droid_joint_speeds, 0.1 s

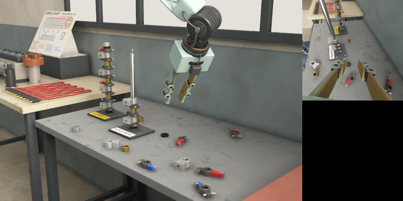R joints 53 61 74 31 69 42, 675 -579 888, 20 54 -82, 93 -37 -2, 46. Torso joints 162. Camera -299 -1497 1227, 66 71 -26, 73 -68 -1

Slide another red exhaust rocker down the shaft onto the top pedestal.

[0.05, 0.17, -0.30, 0.27, -0.21, 0.54, 0.74, 0.000]
